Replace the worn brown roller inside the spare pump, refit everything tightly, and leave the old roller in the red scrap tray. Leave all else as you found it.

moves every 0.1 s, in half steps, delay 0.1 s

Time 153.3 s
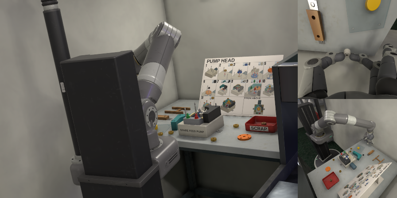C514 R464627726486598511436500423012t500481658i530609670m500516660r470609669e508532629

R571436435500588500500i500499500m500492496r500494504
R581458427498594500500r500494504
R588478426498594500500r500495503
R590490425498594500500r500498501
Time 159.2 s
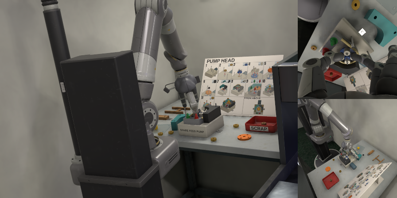C514 R529624671517598500495501600020t500477658i530623659m500521660r470624658e497501589

R544436455501484502500r500501499
R562460437499482506500r500504496
R575484425498482510500
R581496421497482514500r500504496
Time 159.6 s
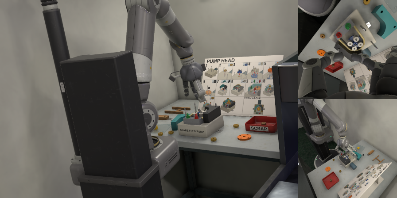C514 R540612660514599503482500598020t500477658i530625657m500521660r470622659e493497579

R579506418496482518500
R579516420494482517500
R576530424495482513500e553514486
R573542427496482507500e553516484
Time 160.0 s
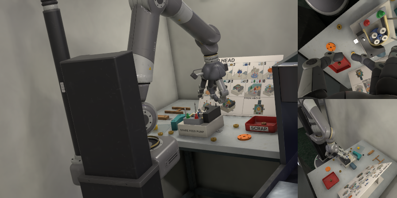C514 R558614642502600501469500595020t500477658i530625657m500521660r470622659e501499575

R560556436498482501500
R547570451500482500500
R531574466500484500500
R520570478499488498500
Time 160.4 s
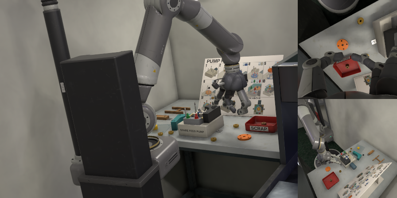C514 R570628629499600500456499590020t500477658i530625657m500521660r470622659e513504573

R511562490499490498500
R503552497500490498500
R500534498
R500512498
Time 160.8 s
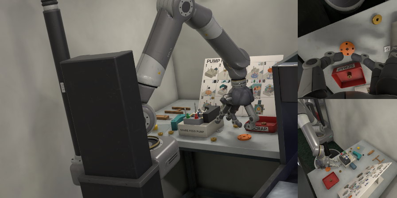C514 R572642627499600500449500586020t500477658i530625657m500521660r470622659e520507575

R500500500
hold
hold
hold
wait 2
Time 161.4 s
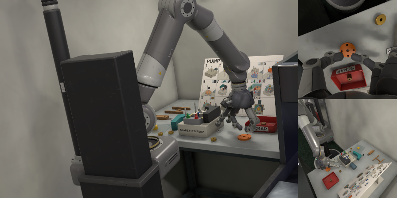C514 R572642627500600500449500586020t500477658i530625657m500521660r470622659e520507575

R500510502500498500500t500492500m500508500
R497520503t500484502m500516503
R497524503t500485503
R500522502
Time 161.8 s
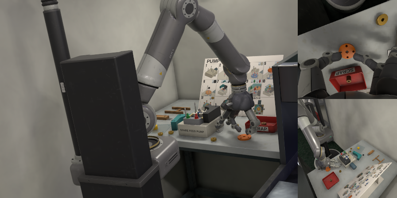C514 R572645628500600500448500585043t500467660i530625657m500533662r470622659e522509576

R500516500
R500512498
R500508498
Rt500498501
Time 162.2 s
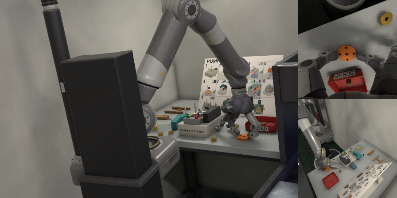C514 R572647627500600499448501585050t500463659i530625657m500536663r470622659e523510577

hold
Rt500497502
Rt500496502
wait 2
Rt500504499m500495497r500503498
hold
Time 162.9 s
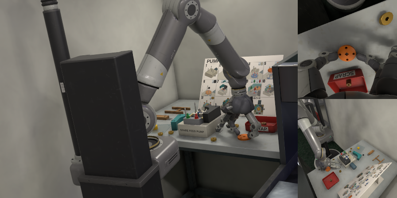C514 R572648628500600499448501585049t500463659i530625657m500536663r470622659e523510577

hold
Rm500501500
Rt500497501
Rt500498501i500499501m500498499r500498501
Rt500505499i500495504m500490497r500493506
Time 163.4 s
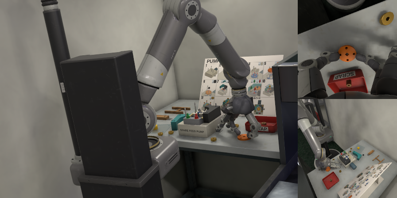C514 R572648628500600500448500585045t500466658i530625657m500534661r470624657e523510577

Rt500506498i500492507m500488496r500493506
Ri500492506r500492506
Rt500505499i500492506m500494498r500492506
R500486502500502500500t500504500i500492506m500496500r500492506
